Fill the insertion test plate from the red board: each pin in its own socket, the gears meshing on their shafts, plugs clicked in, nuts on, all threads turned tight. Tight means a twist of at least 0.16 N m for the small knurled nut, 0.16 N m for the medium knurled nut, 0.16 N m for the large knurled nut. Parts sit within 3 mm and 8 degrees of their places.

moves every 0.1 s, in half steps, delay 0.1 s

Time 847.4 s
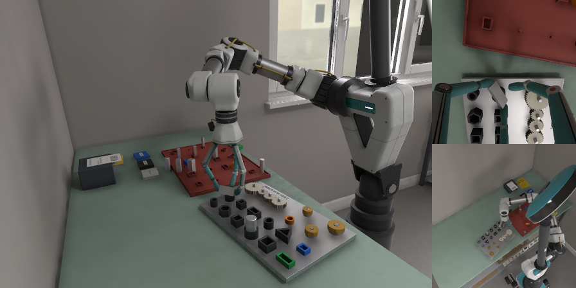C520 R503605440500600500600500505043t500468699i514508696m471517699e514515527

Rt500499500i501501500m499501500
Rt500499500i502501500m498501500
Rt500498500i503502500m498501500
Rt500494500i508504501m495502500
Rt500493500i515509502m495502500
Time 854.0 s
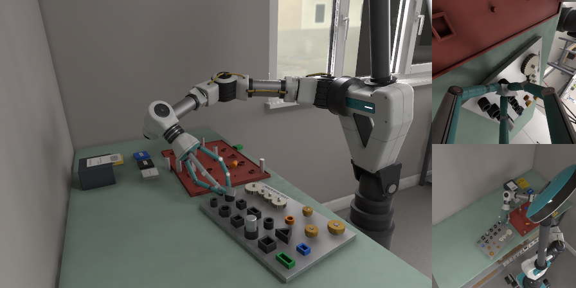C520 R499605438563571468563429468015t500486699i512507699m488507699e506545534

Rt500505499
hold
hold
hold
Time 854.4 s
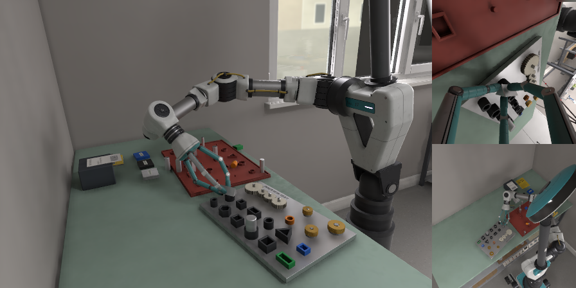C520 R499605438563571468563429468014t500487699i511507699m488507699e506545534

R504482498t500506498i490494496m510495496
R504466498i489494496
R504448498t500506498m511495496
R503440500
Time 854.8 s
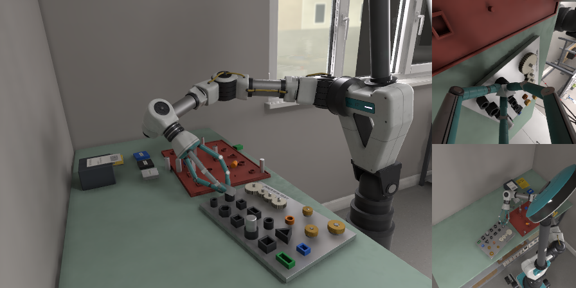C520 R499603438563571468563429468011t500489698i511505699m489505698e506544534

R501440499
R501448499i489497496
R501464499
Rm511497497
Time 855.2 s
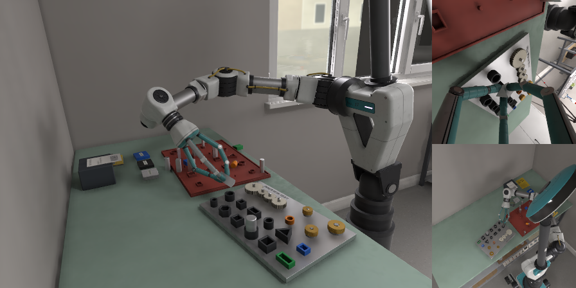C520 R499594438563571468563429468011t500489698i511505699m489505698e507541534

R503490500
hold
hold
Ri489497496
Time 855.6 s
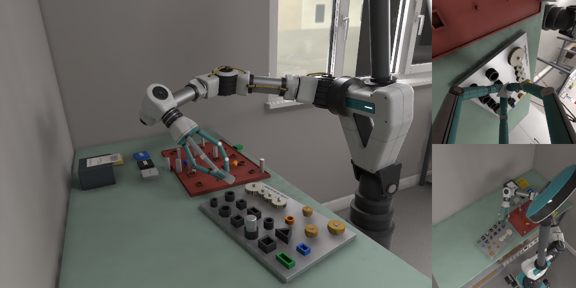C520 R499593438563571468563429468011t500489698i511505699m489506699e507540534

R504496498
R508482494499500504500i488497496
R512468487496496510500m512497496
R527466470493488523500t500503499e507464495
R542474449488480538500e508456491
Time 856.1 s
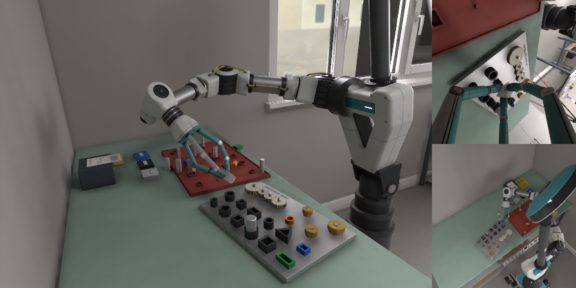C520 R500590437561572468565431469011t500489698i510506699m489506699e507537534

R556484434486474549500e508450483
R564490426486470555500e510448477
R566492423486466557500e511446467
R568492421486464557500e512446460
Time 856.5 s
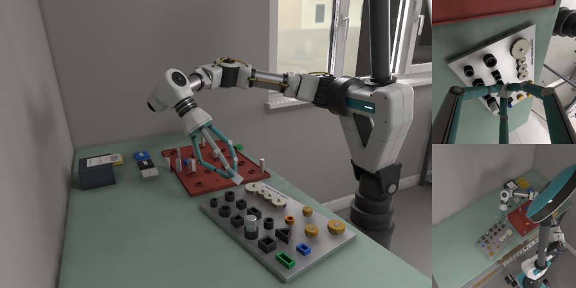C520 R505589429549582470581445481011t500489698i510506699m489506699e509531532

R568492421489462557500e517438451
R568494421492460557500e519440439
R568494421496460558500e524436428
R568494421498460557500m513497496e531434418
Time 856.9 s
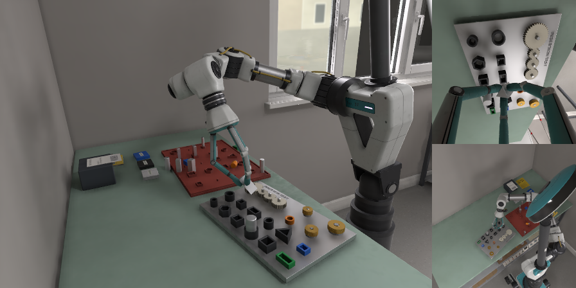C520 R514589417528592473596472502011t500489698i510506699m489506699e511521524

R569496422500460557500
R568496421503458556500t500502500i488498496
R569496422506458556500m512497496
R568500421510458555500
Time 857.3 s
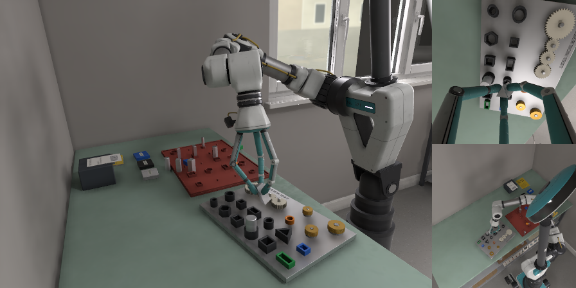C520 R522589405504597476597502523011t500489698i510506699m489506699e516510511

R565510424512460553500
R560522430511464548500
R545536449509474535500
R529544467507484522500
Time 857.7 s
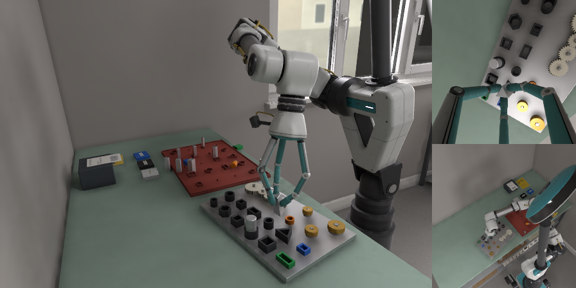C520 R530590393481596481586526544011t500489699i510506699m489506699e526501492

R515536484503492511500
R508522494
hold
hold
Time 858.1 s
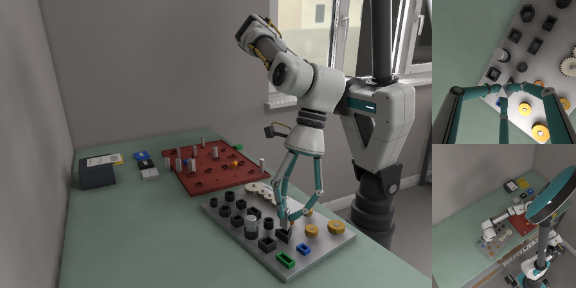C520 R533596389473595482580532551011t500489699i510506699m489506699e530500484

hold
hold
Rm512498496
R503500500499498501500
R503502500499498504500
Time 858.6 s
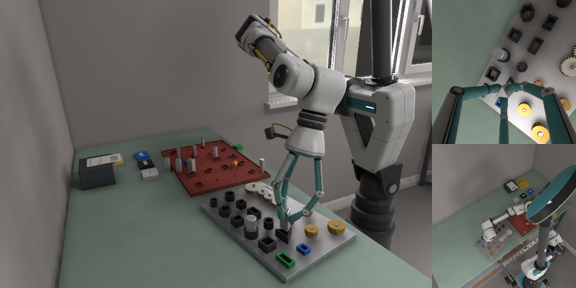C520 R533596389473595482579532551011t500489699i510506699m489506699e530500484

R503504500
R503504500499498504500
R503504500499498504500
R503506500
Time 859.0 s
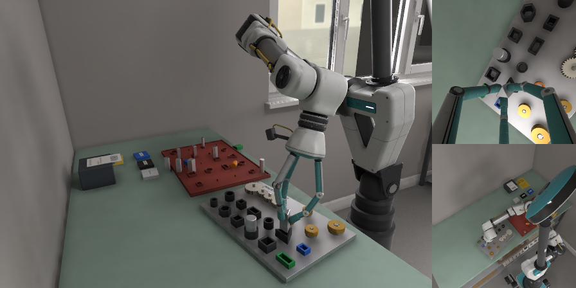C520 R533597389471594481578535552011t500489699i510506699m489506699e531500484

R503508500
R503512500
R503514500
R503516500
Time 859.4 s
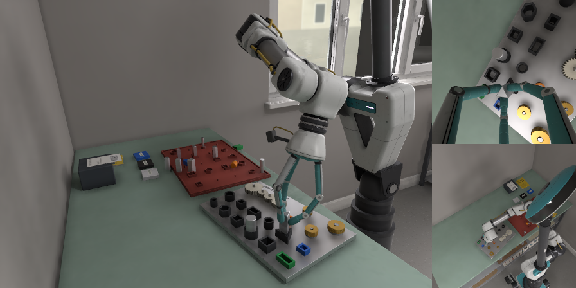C520 R533599389471594480578535552011t500489699i510506699m489506699e531500484

R504514498
R503514497
R501514499
R501514499m513497496
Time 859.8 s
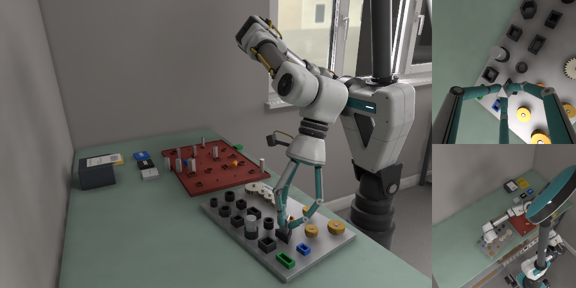C520 R533601389471594481578535552011t500489699i510506699m489506699e530501483

R503514500
R503514500m512498496
R503510500
hold
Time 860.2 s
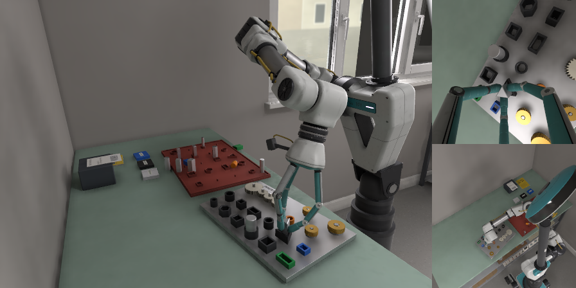C520 R533603389470594480578535552011t500489699i510506699m489506699e530502483

hold
R501498499
R501498499i489499497m511498497
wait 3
Ri489498497
Ri490498497m510498497
Rt500501500i495499499m505499499
Rt500499500i500501500m499500500
Rt500499500i501501500m499501500
Rt500498500i501501500m499501500
Rt500498500i502501500m499501500
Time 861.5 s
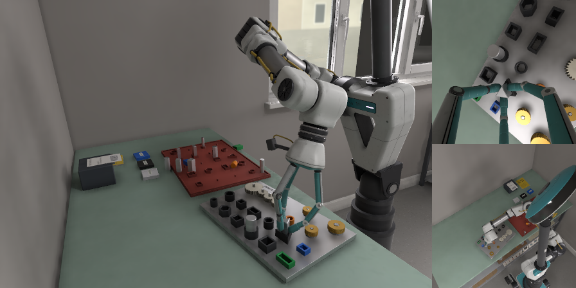C520 R533603389471594481578535552014t500487699i511507699m488507699e530502483

Rt500498500m498501500
Rm499501500
Rt500498500i501501500
R503482500t500498500i501501500m499500500
R503460500t500498500i502501500m499501500
R502434507t500493500i506503500m494503500
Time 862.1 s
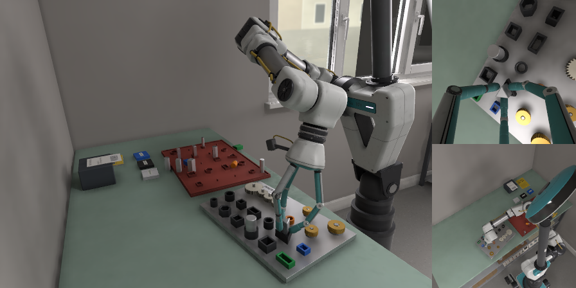C520 R533603389471594481578535552020t500484699i514508699m486508699e530502483

R498416520t500493500i506503500m494504500
R489424557501504496500
R479450602502510491500i502501500
R468476641505514486500e461490634
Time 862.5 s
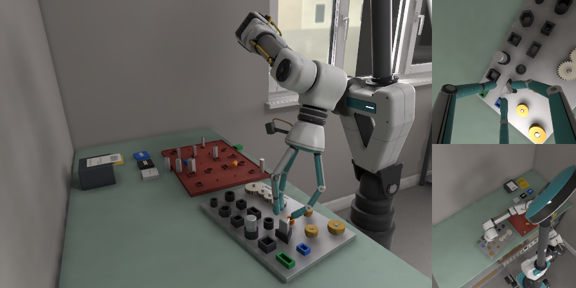C520 R532591394471594481578535551034t500476699i520512699m480512699e529497493

R464490661505516483500
R463494668505516483500
R463498671506516484500
R463498671509516484500
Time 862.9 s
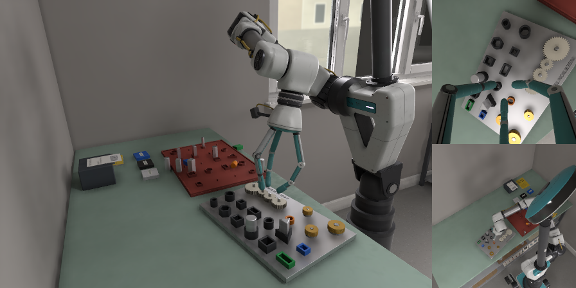C520 R528590415477596484584528546035t500476699i520512699m480512699e525496511

R464498669509516484500e492528665
R464498669509518484500e504532664
R464498669509518484500e514538665
R466498671509518484500e522546664
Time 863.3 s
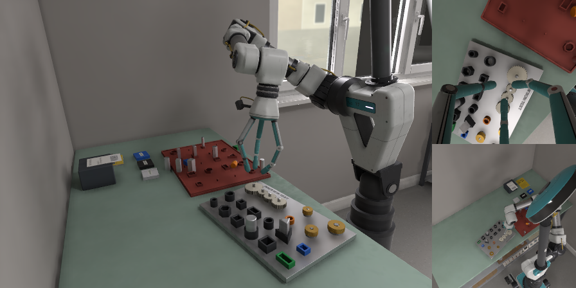C520 R522590442484598488590519539035t500476699i520512699m480512699e523500537

R466498671509516484500e530556658
R464498669510516485500e539560655
R464498669510516485500e548562645
R465506662509516487500
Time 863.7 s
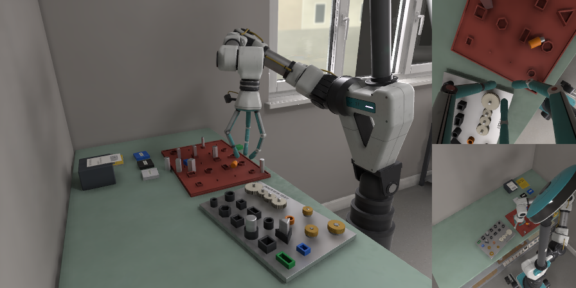C520 R516590473492600494595509530035t500476699i520512699m480512699e529510568

R469514652511516488500
R477530619508512491500
R486544576508508494500
R494542537
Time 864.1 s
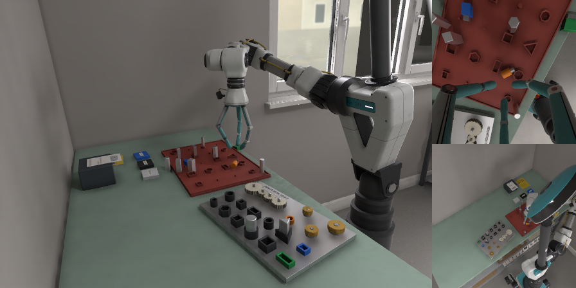C520 R512592494498600497597503524035t500476699i520512699m480512699e535518582

R499528513
hold
hold
hold
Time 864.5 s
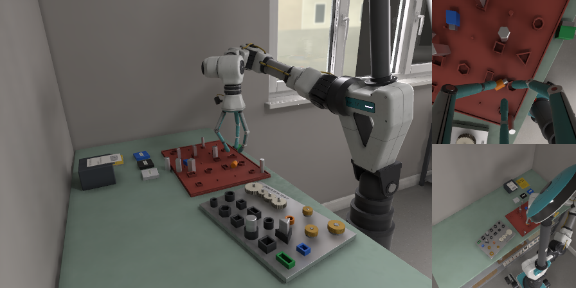C520 R511597499500600500598500522035t500476699i520512699m480512699e536522584

R500518497500498500500
R500538494500494500500t500502499i497498499m503498499e494512500
R500552494t500506499i492495498m508495498e491516498
R500552494t500501500i499499500m500499500e493516502
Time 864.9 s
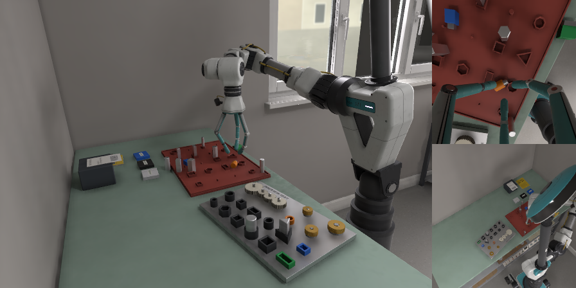C520 R511600499500600500597500523033t500477699i520512699m480512699e535522584

R501538496t500504499i496497499m504497499e496514504
R501520499t500497501i504502502m496502502
hold
hold
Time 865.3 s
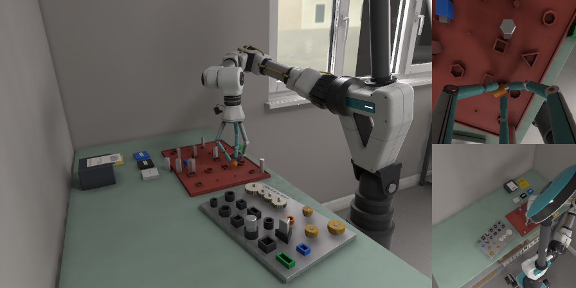C520 R510607498500600500597500525024t500481698i516509698m484509698e534524584

hold
hold
R501502499
R503506500500498500500
R503508500
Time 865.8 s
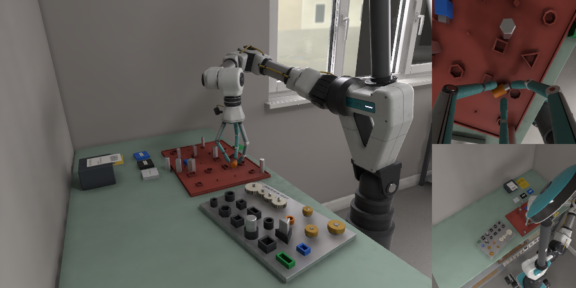C520 R511607499500600500597500525032t500477699i519511700m481511700e534524584

R503510500
R504510498
R503510497
hold
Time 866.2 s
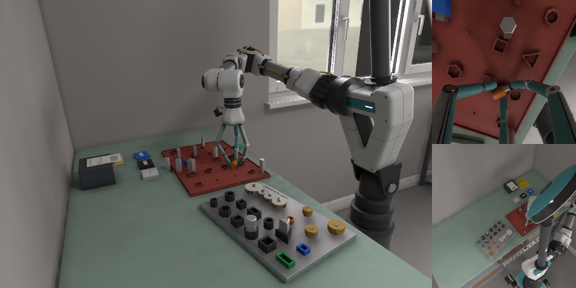C520 R511609499500600500597500526032t500477699i519511700m481511700e534524584

R501502499
hold
R503498500
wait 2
Rt500505500i495497500m505497500
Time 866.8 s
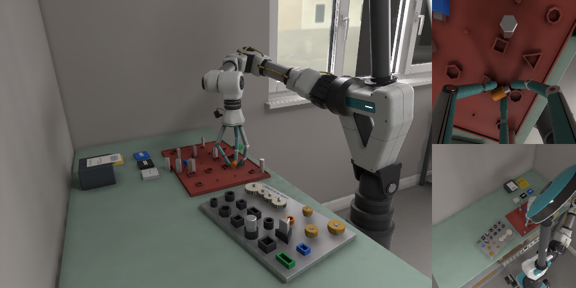C520 R511610499500600500597500526032t500477699i519511700m481511700e534525584

hold
Rt500505500i495497500m505497500
Rt500499500i495497500m501500500
Rt500503499i495498498m505497498
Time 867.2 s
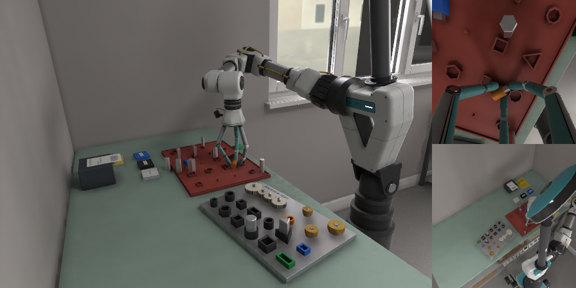C520 R511610499500600500597500526023t500481700i515508700m484509700e534525584

Rt500507497i491496496m510494496
Rt500506498i497498498m506496497
Rm505496498
Ri497498499m505495498
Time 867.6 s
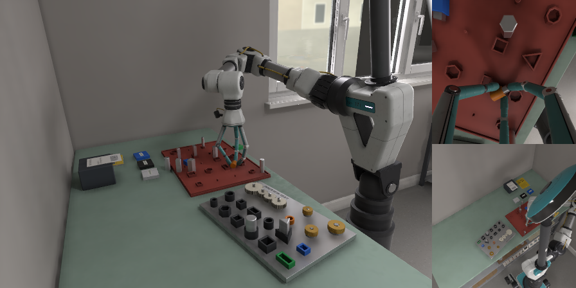C520 R511610499500600500597500526020t500482699i513507699m486509699e534525584

hold
hold
R503476497i496497499m506494498
R501452490500494500500
R494434465500474500500
